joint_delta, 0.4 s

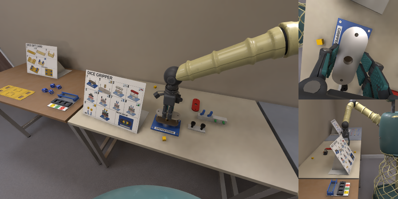R joints 131 29 49 121 -65 -59 -5, 601 -58 118, 0 0 -100, 97 -22 0, 51. Torso joints 599. Base. Camera 135 7 606, 76 7 -65, 9 -100 0

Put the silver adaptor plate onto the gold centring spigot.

R497494496498496503503492 B500500500
